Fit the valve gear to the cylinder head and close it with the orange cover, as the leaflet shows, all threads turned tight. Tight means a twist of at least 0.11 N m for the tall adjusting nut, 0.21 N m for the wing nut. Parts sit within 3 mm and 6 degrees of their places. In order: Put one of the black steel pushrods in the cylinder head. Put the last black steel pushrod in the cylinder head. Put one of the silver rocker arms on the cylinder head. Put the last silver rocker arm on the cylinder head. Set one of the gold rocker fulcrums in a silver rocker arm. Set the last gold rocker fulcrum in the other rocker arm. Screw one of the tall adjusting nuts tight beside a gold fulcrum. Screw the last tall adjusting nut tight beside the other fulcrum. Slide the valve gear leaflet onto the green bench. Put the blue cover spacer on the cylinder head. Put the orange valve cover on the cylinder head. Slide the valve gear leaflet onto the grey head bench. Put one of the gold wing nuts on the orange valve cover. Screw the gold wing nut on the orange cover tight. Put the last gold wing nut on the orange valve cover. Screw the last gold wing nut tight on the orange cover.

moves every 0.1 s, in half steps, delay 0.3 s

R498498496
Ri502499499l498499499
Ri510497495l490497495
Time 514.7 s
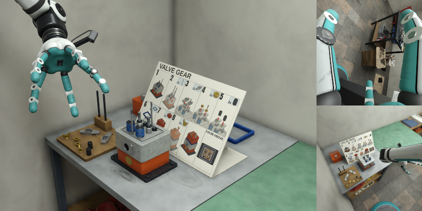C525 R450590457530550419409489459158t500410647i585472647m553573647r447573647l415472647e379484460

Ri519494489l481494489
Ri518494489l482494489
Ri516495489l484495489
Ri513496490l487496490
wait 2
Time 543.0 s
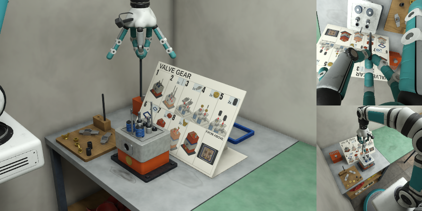C525 R490597549499600500501500600003t500491647i598468641m506508647r495506647l400468640e417512481

hold
R501498497
hold
R501498497
hold
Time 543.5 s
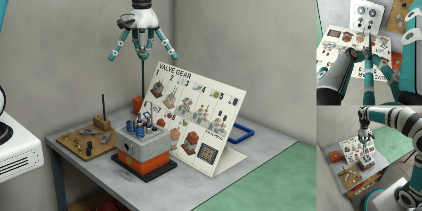C525 R490598548500600499501501600003t500491647i598468641m506508647r495506647l400468640e418511480

hold
R500528496501500497500
R500558496501500495500
R500574496
R500574496
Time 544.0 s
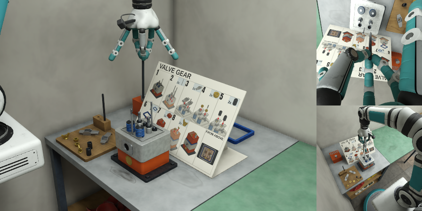C525 R490598548500600499501501600003t500491647i598468641m506508647r495506647l400468640e418512480

R500562496m496492495r505493495
R500544496
R500530496
R501522497
R501520497
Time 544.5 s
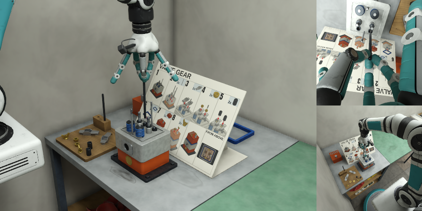C525 R491616548502600500501500600003t500491647i598468641m506508647r495506647l400468640e421513483

R498524497
R498536497
R501550497
R501566497
R501576497
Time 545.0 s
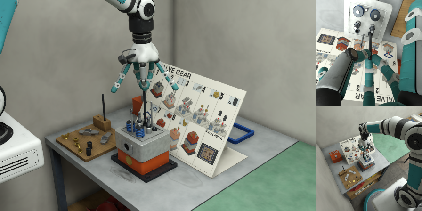C525 R490625548502600500501500600003t500491647i598468641m507508647r495506647l400468640e423515485

R498574497
R498566497
R498548497
R500530496
R501514497
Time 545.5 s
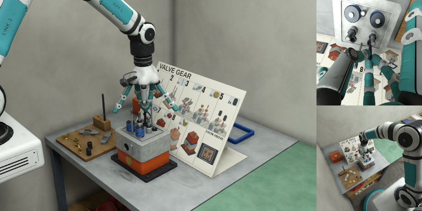C525 R491642548502600500501500600003t500491647i598468641m507508647r495506647l400468640e429520491

R501508497
hold
hold
R501498497
hold
hold
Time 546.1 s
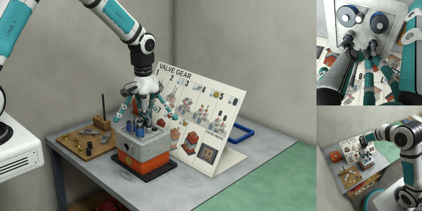C525 R491651548502600500501500600002t500491646i598468641m507508647r495506647l400468640e432523494

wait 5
Rm496493496r503494496
Rt500505497m499497498r501497498
Rt500499500i501500500m501500500r499500500
Rm502500500r499500500
Rt500499500m502500500r499501500
Rt500499500m501501500r499501500
Rt500499500i499500501r499502500
Rt500495500i501499500m502505500r497505500l498499499
Rt500492500i508497494m504507500r494508500l494498495
Rt500489500i510497492m505509500r493510500l492497493
Rt500488500i508498494m506510500r493511500l493498495
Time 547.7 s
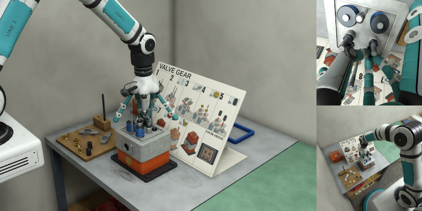C525 R491651548502600500501500600007t500488647i598468641m509510647r493508647l400468640e432523494

Rt500488500m506510500r493511500l493498495
Ri504499497m505508500l490497491
Rt500495500i504499496m503504500
Ri504498496r498503500
Rl498499498
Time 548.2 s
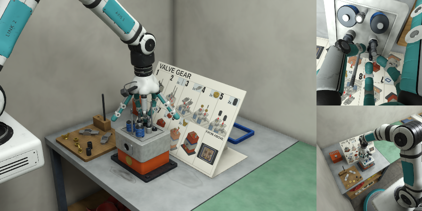C525 R491651548502600500501500600035t500474647i606466636m515521647r486520647l395466636e432523494

Rt500499500i506498495l498499498
Rt500499500
Ri506498494
R501494497i504499496l496499496
R498488497t500499500
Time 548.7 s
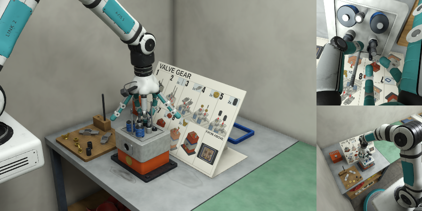C525 R491651548502600500501500600045t500470647i609465633m518525647r482525647l392465633e432523494

R498454497i502499498
R498408497
R492402502512506488500i503499497l494498494
R483436510529516475500t500501500
R474470518541520468500
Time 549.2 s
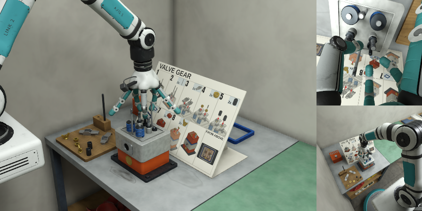C525 R491643548502600500501500600046t500468647i611464631m518525647r482525647l392465633e430521492

R468490524549520466500l496498496
R461498533551520472500
R444500555543526493500l496499496
R425500578533532515500l497499497
R416500590527532526500
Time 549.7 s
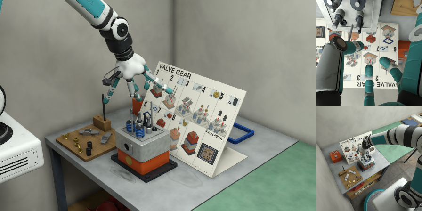C525 R485631554529591530512465593045t500469646i611464631m518525647r482525647l389464631e414510479

R416498593522532529500
R415498591517532532500
R417500587509532534500
R438500568487528533500
R461500547464522533500
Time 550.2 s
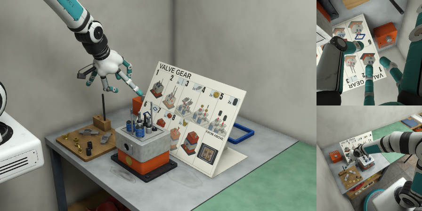C525 R464631577527585545545447572045t500469646i611464631m518525647r482525647l388464630e409510482

R472506535452518533500
R478522530447520532500
R485528521454518525500
R492516510477510512500
hold
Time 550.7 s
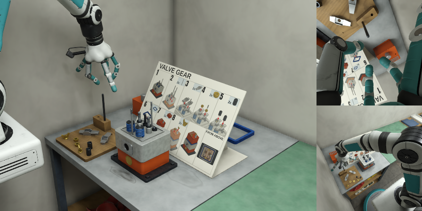C525 R451632591510597522572478566045t500469646i611464631m518525647r482525647l388463630e411517498

R499494494500500500500
hold
R501500497
R501508497t500503500i502499498m498497500r502498500l499500499
R501528497t500505500m497496500r503496500
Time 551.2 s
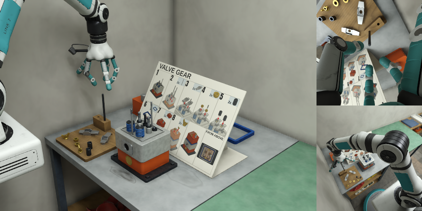C525 R448636594500600500579500562045t500469646i611464631m518525647r482525647l388463630e415525510

R501544497m497496500
R499546498t500505500i501500499m496495500r503496500
R499540498t500505500m496495500r503496500
R498532497t500505500m496495500r503496500
R500522496t500505500m496495500r503496500
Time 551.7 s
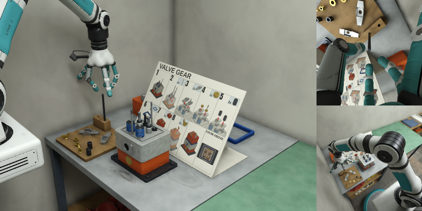C525 R449644594500600500579500562037t500474646i613463629m516521647r484522647l389464631e416527512

R501512497t500505500m496495500r503495500
R501506497t500505500m496495499r503495500
Rt500505500m496495499r503495500
Rt500505500m497495499r503495499
Rt500505500m497496500r504495500
